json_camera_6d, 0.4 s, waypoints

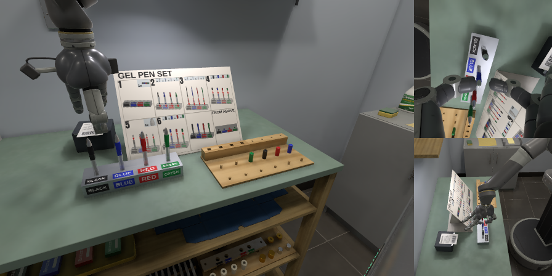R -262 -29 502, -5 86 50, -54 -45 72, 19, tips 0 -22 158, 30 116 165, 0 20 160, -30 123 158. Camera 389, 3 -89 -46
{"arm": {"position": [-0.262, -0.029, 0.502], "rotation": [-0.843, 0.235, -0.484, -0.535, -0.448, 0.716], "gripper": 0.019, "thumb": [0.000, -0.022, 0.158], "index": [0.030, 0.116, 0.165], "middle": [0.000, 0.020, 0.160], "ring": [-0.030, 0.123, 0.158]}}

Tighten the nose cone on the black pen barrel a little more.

{"arm": {"position": [-0.277, -0.023, 0.499], "rotation": [-0.411, 0.412, -0.813, -0.909, -0.259, 0.328], "gripper": 0.019, "thumb": [0.000, -0.023, 0.158], "index": [0.030, 0.123, 0.159], "middle": [0.000, 0.020, 0.160], "ring": [-0.030, 0.125, 0.157]}}
